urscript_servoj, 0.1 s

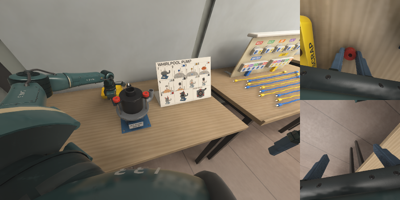R joints -28 133 25 119 -60 65 -138, 383 -279 205, 0 0 -100, 0 100 0, 110. L joints 78 72 -97 76 -90 72 -44, 447 515 19, -1 0 -100, -76 -65 0, 28. Torso joints 332. Base. Head 29 41. Camera 103 40 508, 66 36 -66, 48 -88 0
servoj([-0.4803, 2.3141, 0.4355, 2.0815, -1.0479, 1.1388, -2.4069]) # right
rq_move(0) # right
servoj([1.3662, 1.2525, -1.6891, 1.3329, -1.5643, 1.2586, -0.7751]) # left
rq_move(190) # left
set_torso([0.332])
set_base([0.000, 0.000, 0.0000])
set_head([0.4984, 0.7204])

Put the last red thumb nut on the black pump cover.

servoj([1.3683, 1.2541, -1.6881, 1.3350, -1.5648, 1.2616, -0.7660]) # left
rq_move(219) # left
set_base([0.000, 0.000, -0.0001])
